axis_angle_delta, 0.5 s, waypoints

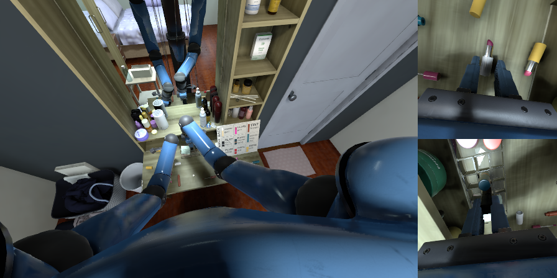R 570 17 104, 0 0 -100, -100 -3 0, 17. L 530 209 35, -2 42 -91, 100 2 -1, 28. Base. Camera 98 -13 893, 52 -10 -85, -19 -98 0

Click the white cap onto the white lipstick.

right position: 0.1 0.0 -3.1; rotation: 0.68 -0.73 -0.02 0.1; gripper: 0.0
left position: 0.0 0.0 -1.7; rotation: -0.62 -0.78 -0.06 0.1
base: 0.0 0.0 0.0
